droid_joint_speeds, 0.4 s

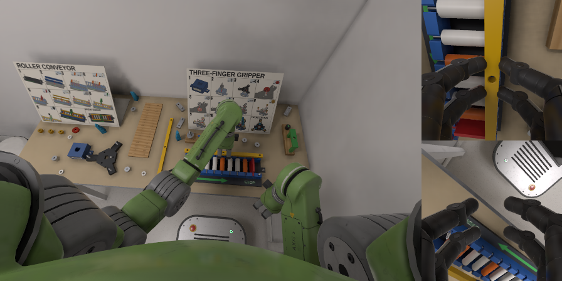R joints -7 -62 46 129 117 151 -10, 217 -181 161, 0 0 -100, -70 72 0, 26, tips 18 -21 146, 18 21 147, -18 21 146, -18 -21 146. L joints -31 -3 45 59 55 -137 -97, 431 -26 83, -11 0 -99, 99 0 -11, 10, tips 18 13 146, 18 -13 146, -18 -13 146, -18 14 146. Torso joints 767. Base. Camera 96 4 815, 47 4 -88, 8 -100 0

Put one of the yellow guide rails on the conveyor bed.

[0.00, 0.00, 0.00, 0.00, 0.00, 0.00, 0.00, 0.80, 0.000, 0.000, 0.000, 0.000, 0.000, 0.000, 0.000, 0.000, 0.000, 0.000, 0.000, 0.000, 0.00, 0.05, -0.16, 0.00, -0.13, 0.19, -0.13, 1.00, 0.000, 0.000, 0.000, 0.000, 0.000, 0.000, 0.000, 0.000, 0.000, 0.000, 0.000, 0.000, 0.000, 0.000, 0.000, 0.000]
